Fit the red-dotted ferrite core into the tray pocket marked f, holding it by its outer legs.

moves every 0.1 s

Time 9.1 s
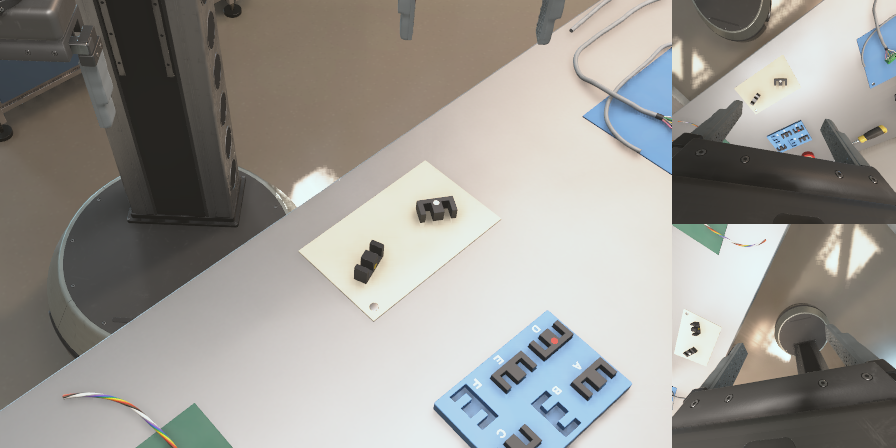C553 R432630375500600500400500506110e374551393 L528621391500600500600500495110e554539447

hold
R500502500 L500502500
R500508500e500508500 L500508500e500508500
R500517500e500517500 L500517500e500517500
R500525500e500524500 L500525500e500524500
R500529500e499527498 L500529500e501527499
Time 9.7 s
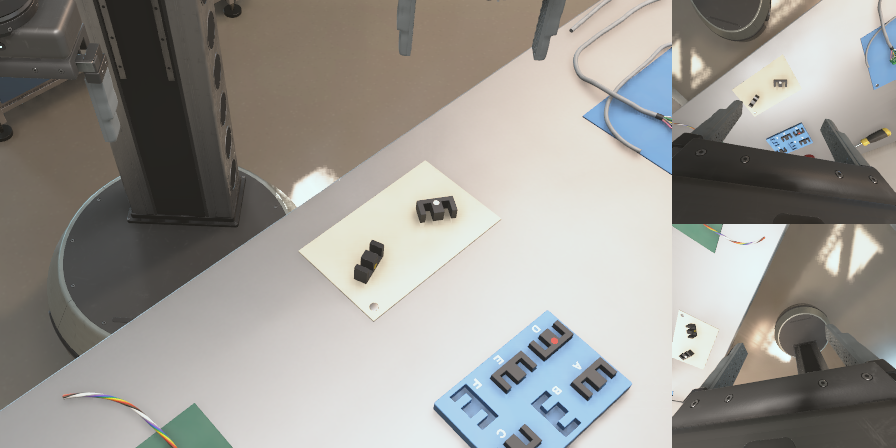C553 R432636375500600500400500506110e374557393 L528627391500600500600500495110e554544446

R499528500e499527498 L499528500e501526499
R499525500e499525499 L499525500e501525499
R499522500e500522500 L500521500e500523500
R500521500e500521501 L500521501e500522501
R500521500e500522500 L500521501e500522501
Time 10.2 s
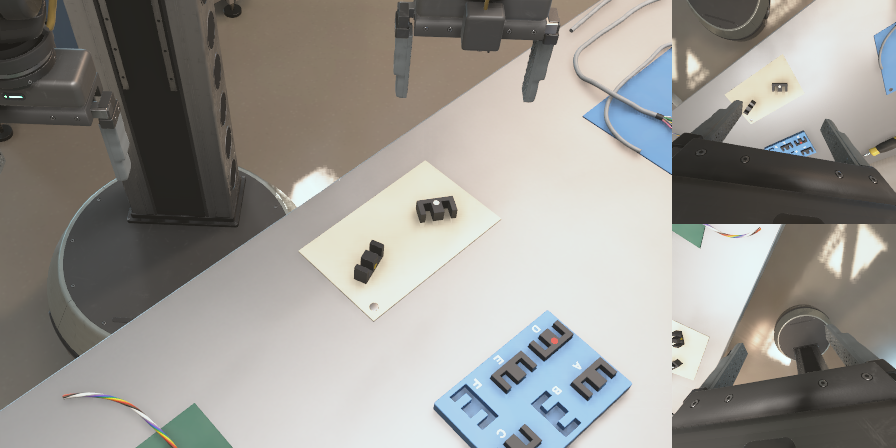C553 R432648374500600500400500506110e374569393 L528640391500600500600500495110e555556446

R500521501e500522500 L500521500e499521501
R500517501e500519502 L500516500e498520502
R500509500e500511502 L499509500
hold
hold
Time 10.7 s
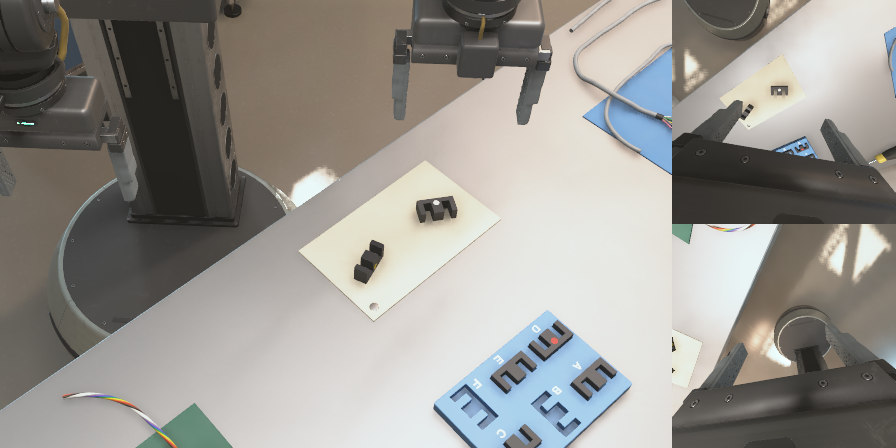C553 R432655374500600500400500506110e374576393 L528646391500600500600500495110e554564447

hold
hold
hold
L504502493500505500460
L508505485500511500460
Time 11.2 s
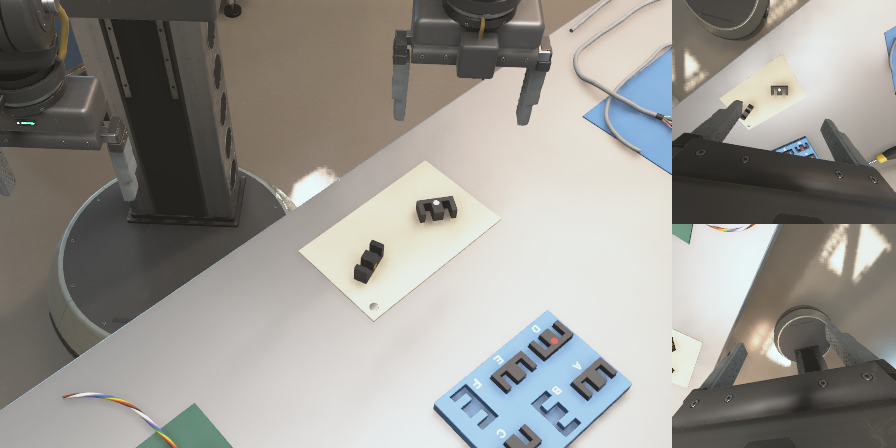C553 R432655375500600500400500506110e374576393 L528647391500600500600500493110e554564446

L511507478500521500460
L511509476500530500460
L512509476500537500460
L512510476500539500472
L512510476499539500500
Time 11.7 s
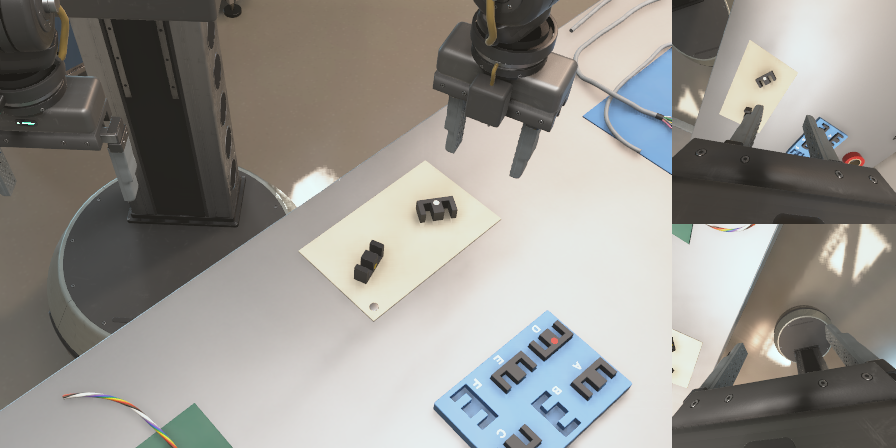C553 R432655375500600500400500506110e374576393 L534651379499600501584501445049e551563437

L512511476499539500500
L512511477499539499500
L511512476499539499500
L511512477499539500500
L511513477500539500500
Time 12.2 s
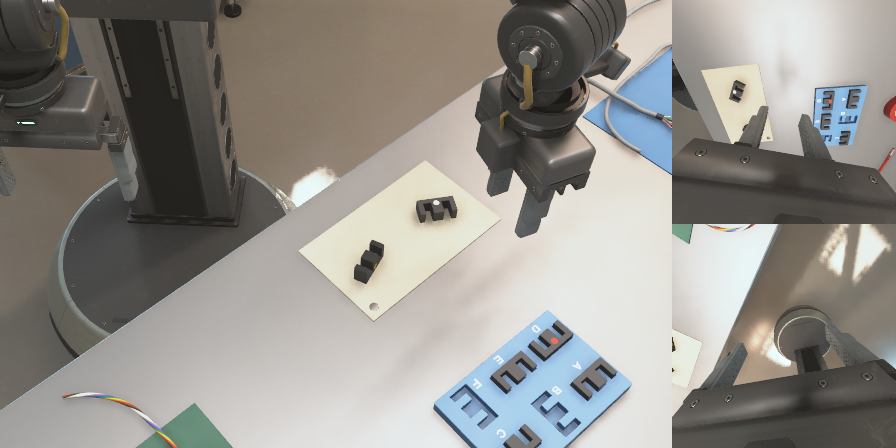C553 R432655375500600500400500506110e374576393 L540657367500600500532500405044e546564427

L512513477500539500500
L511514477499539500500
L511515478499539500500e493511480
L511516479499539500500e495514480
L510517480500539500500e494514479
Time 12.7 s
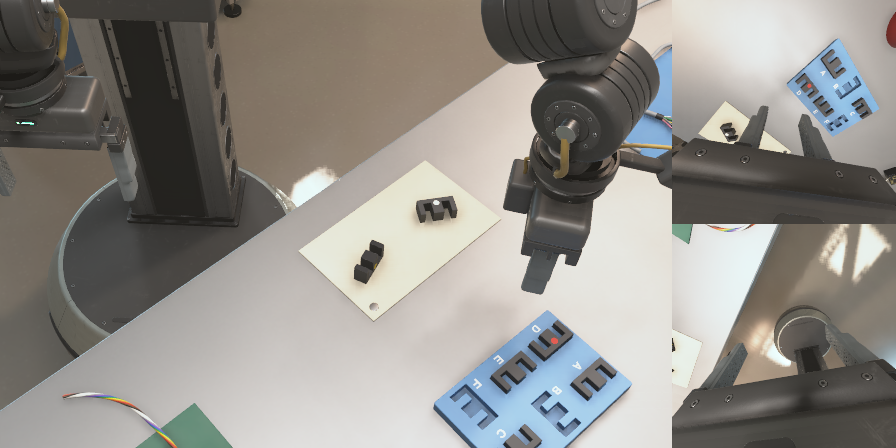C553 R432655375500600500400500506110e374577393 L545664356500600500467500406044e542568416

L510518480499538500500
L509519482499534500500
L508521484499529500500e497517483
L506521487500518500500e501519486
L504520491
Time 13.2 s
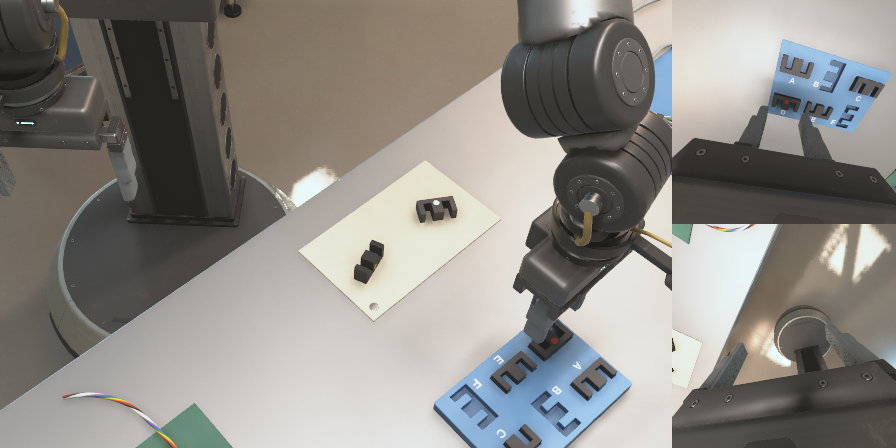C553 R432655375500600500400500506110e374576393 L550674348499600501424500435044e539576406

L503514496499502499500
L501508499
L499502500499500500500
hold
hold
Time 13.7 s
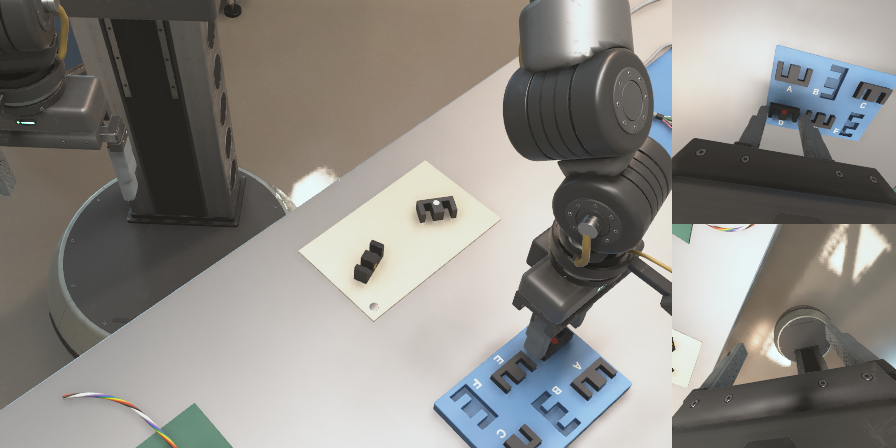C553 R432655375500600500400500506110e374576393 L550678347500600500423500437044e540579405

hold
hold
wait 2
L500501501
L501503501
L501504500501500500500
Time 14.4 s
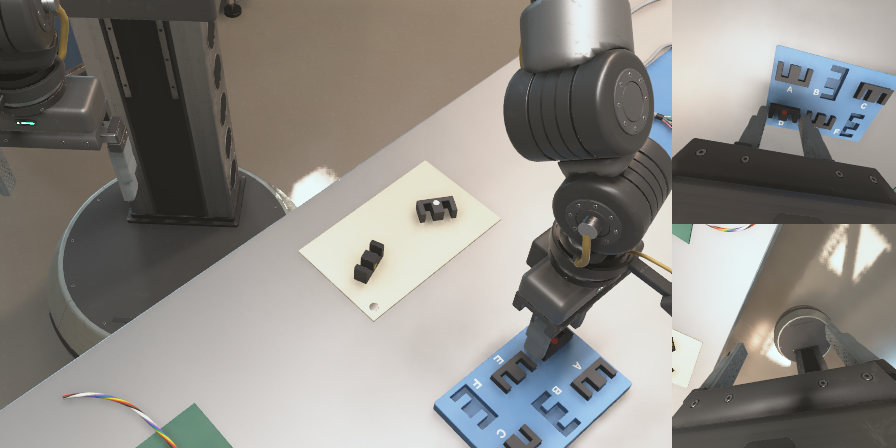C553 R432655374500600500400500506110e374576393 L550678347500600500423500437044e540579405

L500505500
L499505500
L499504500
L500502500
hold
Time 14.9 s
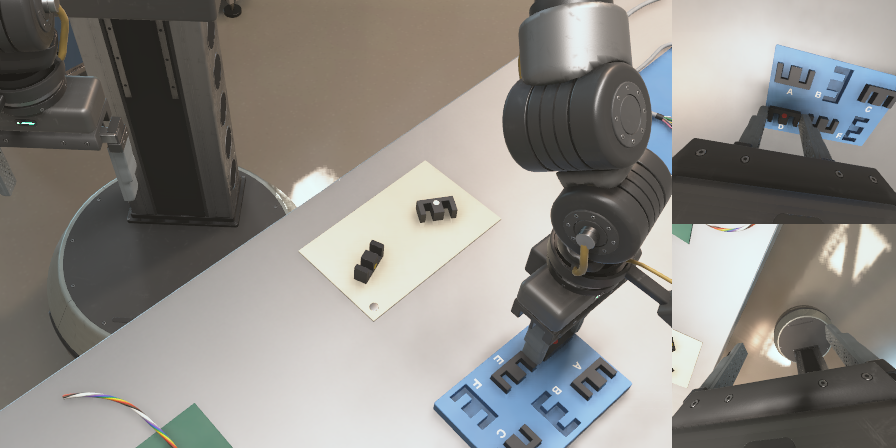C553 R432655375500600500400500506110e374576393 L550680347500600501423500437044e540580404

hold
L500500501500500500494
hold
hold
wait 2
L500498500
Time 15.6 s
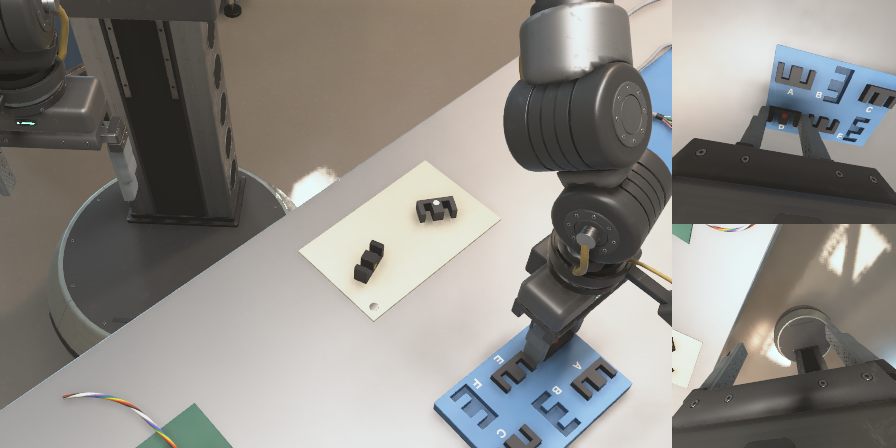C553 R432655374500600500400500506110e374576393 L550680347500600501423500437042e540580404

L500496500
L500493500
L499492500
L499489500
L500489500
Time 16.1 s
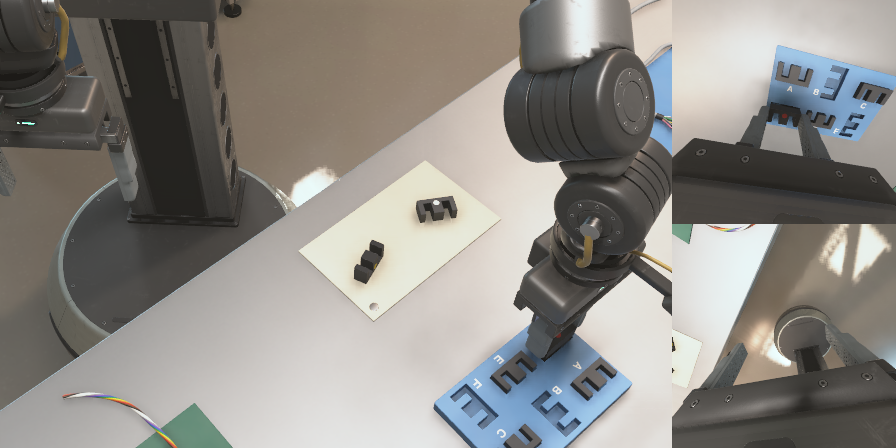C553 R432655374500600500400500506110e374576393 L550677347500600500423500437042e539579404

L500492500
hold
hold
hold
L497495498500493500500
L493491495500486500500
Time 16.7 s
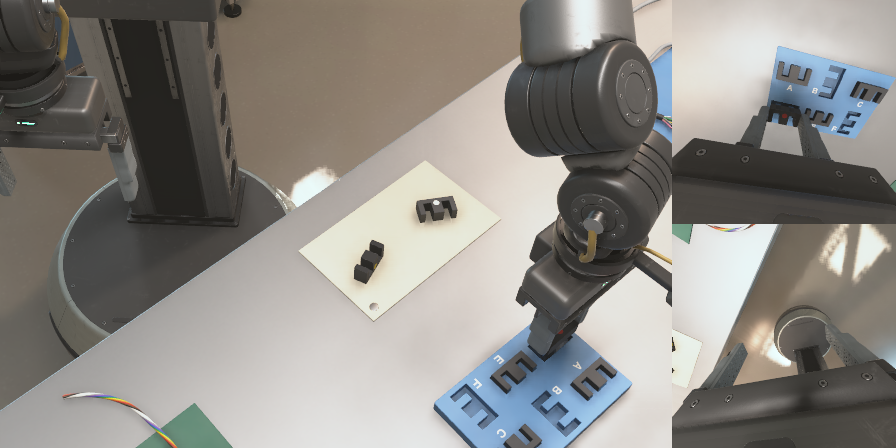C553 R432655374500600500400500506110e374576393 L550675347500600501424500435042e539577405

L488489491500475499500
L484492487500467499500
L481494485500461500500
L481497484500459500500
L481498484499459500500
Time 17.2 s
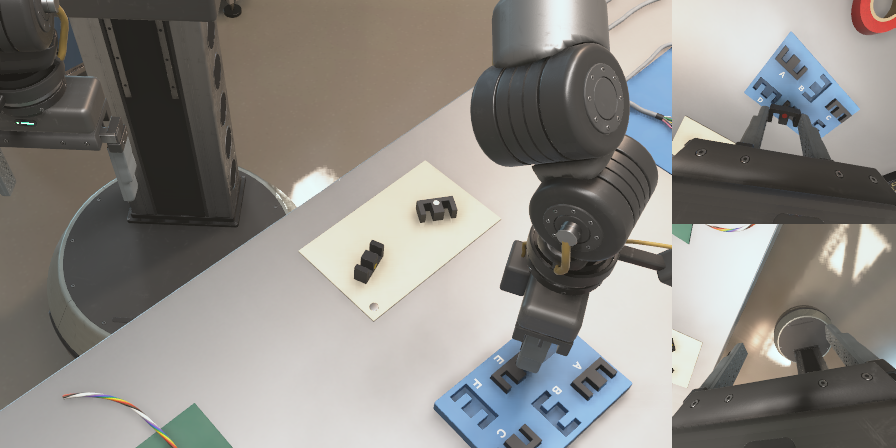C553 R432655374500600500400500506110e374576393 L543671340500600500470500405042e535579401

L481500485499459500500
L480501485500458500500
L480502485500458500500
L481504485500461500500
L484505487500466500500
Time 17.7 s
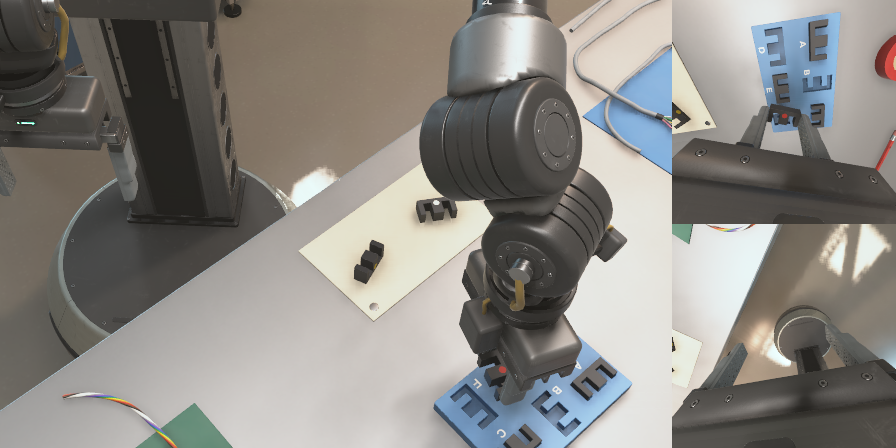C553 R432655374500600500400500506110e374576393 L533672333500600500538500408042e531584394

L487508490500473500500
L492509493500481500500
L495508496499489500500
L498505498
hold
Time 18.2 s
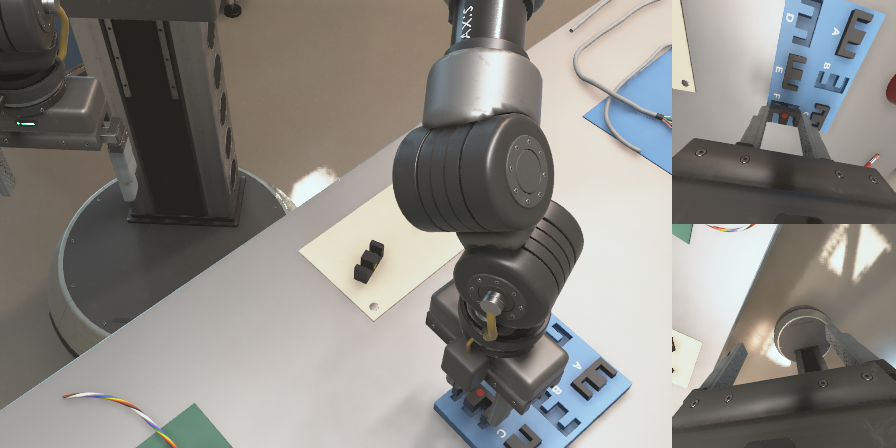C553 R432655374500600500400500506110e374576393 L530676329500600500564499423042e529588391

hold
hold
hold
hold
L500502501501500500500
L500504501
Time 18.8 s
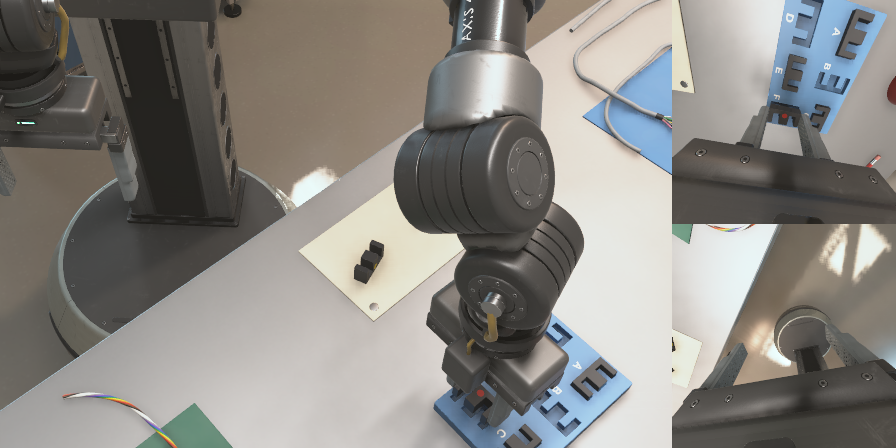C553 R432655375500600500400500506110e374576393 L530677330500600500564500423042e529588391

L500505501
L499504500
L499503500
L500502500
L500502500
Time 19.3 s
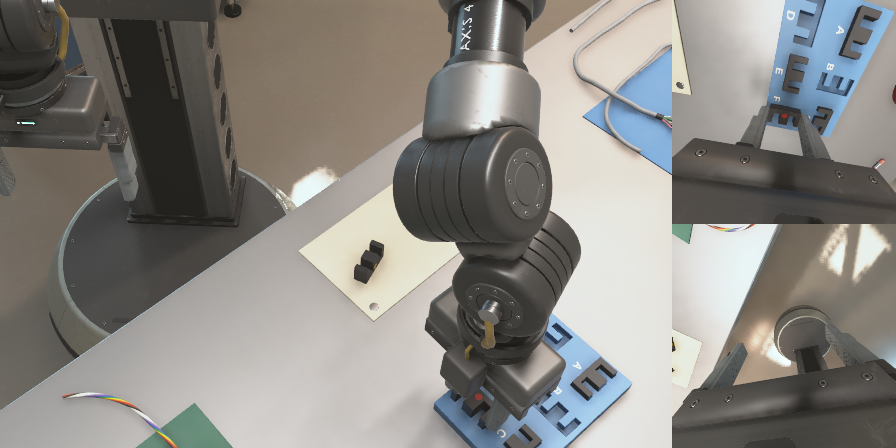C553 R432655374500600500400500506110e374576393 L530678330500600500564500423042e528590390

L500502501
hold
hold
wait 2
L500501500
L500503500
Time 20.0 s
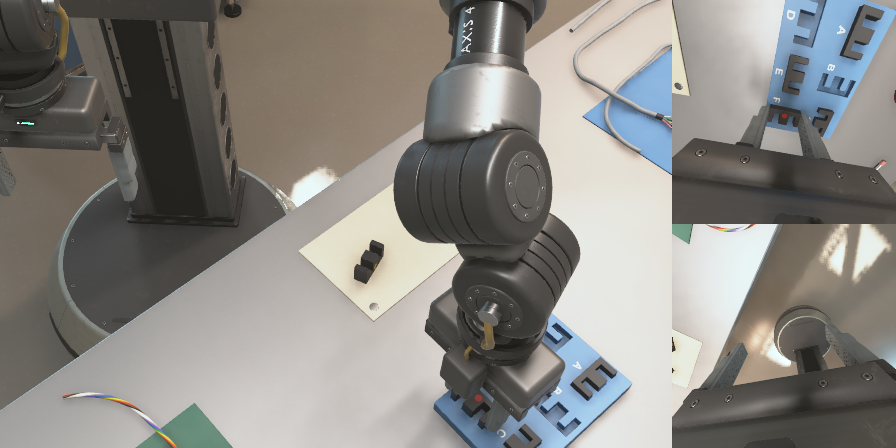C553 R432655374500600500400500506110e374576393 L530679330500600500564500423042e529590390

L500504500
L500503500
hold
hold
L499500500500501500510
hold
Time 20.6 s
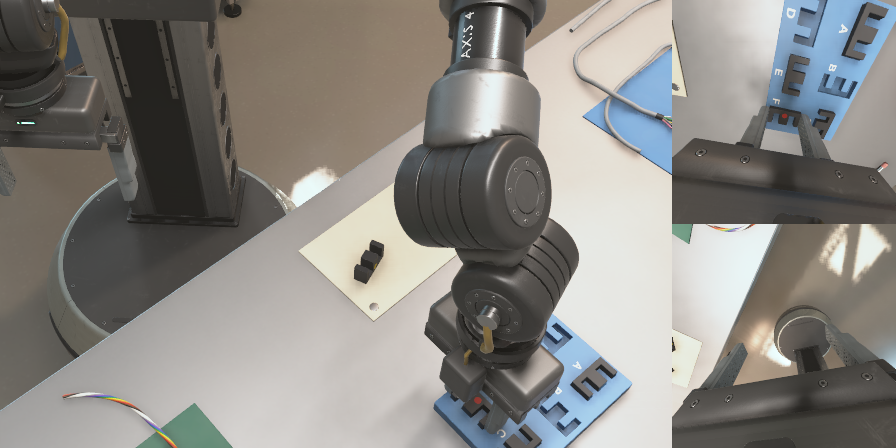C553 R432655375500600500400500506110e374576393 L530680330500600500564500423045e529591390

hold
L500500500
hold
L500498500
L500495500
L500491500
L500488501
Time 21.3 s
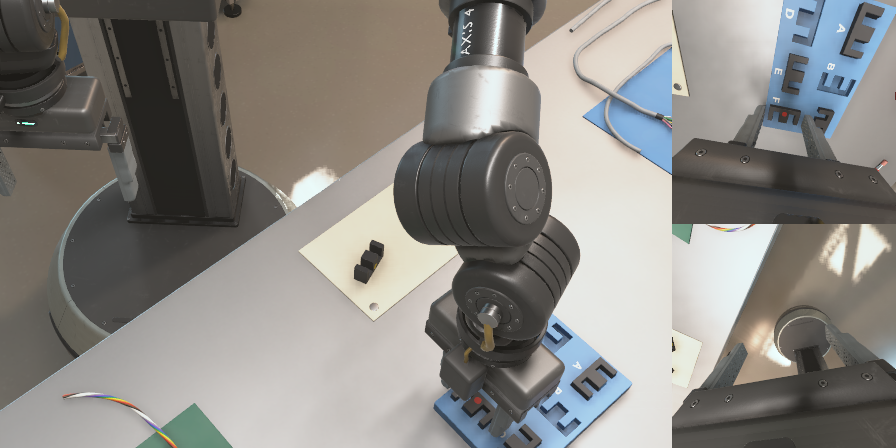C553 R432655374500600500400500506110e374576393 L530679329500600500563500422052e528590390

L500481501
L500475500500500500518
L499468500
L499465500e493485503
L499467500e494491501
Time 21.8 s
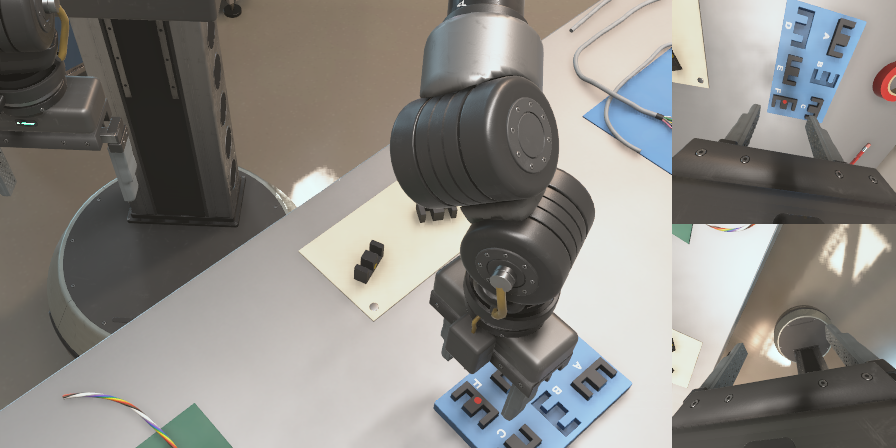C553 R432655374500600500400500506110e374576393 L530666330500600500563500422070e526583392

L500474500e495498499
L500486500e497501498
L500495500
hold
hold
